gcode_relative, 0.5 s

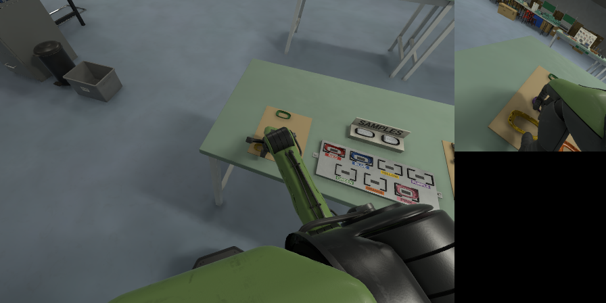R 493 -287 14, 6 8 -100, 84 -55 0, 28, tips 16 17 107, 16 77 108, 6 43 74, -10 40 66. Base. Camera 117 -21 661, 52 -16 -84, -29 -96 0

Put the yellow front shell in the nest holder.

G91 G1 X0.3 Y0.6 Z-12.4 A0.0 B0.0 C0.3 S27.3
